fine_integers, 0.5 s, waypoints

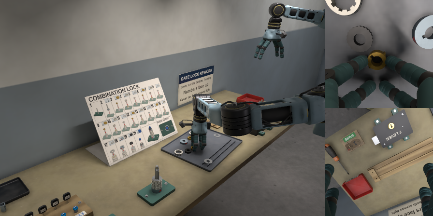R 471 -198 379, 0 0 -100, 44 90 0, 112, tips 19 -66 131, 19 66 131, -19 66 131, -19 -66 131. L 507 290 19, 0 0 -100, 76 -65 0, 20, tips 18 16 131, 19 -21 131, -19 -12 128, -19 8 128. Base. Camera -143 1153 660, 66 -64 -39, -69 -72 2
47066,-19850,37879,-7177,-30573,41,11170,1856,-6586,13115,1857,6571,13121,-1857,6571,13121,-1857,-6571,13121,50727,28974,1880,-28481,-13176,-69,2042,1845,1564,13095,1857,-2098,13129,-1857,-1151,12835,-1857,786,12797,0,0,0

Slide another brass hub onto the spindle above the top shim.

47106,-19868,37864,-7175,-30567,37,11170,1856,-6583,13116,1857,6567,13122,-1857,6567,13122,-1857,-6567,13122,49584,34616,7642,-26232,-17339,-19,515,1845,989,12907,1857,-869,12825,-1857,-1222,12879,-1857,887,12846,0,4,0
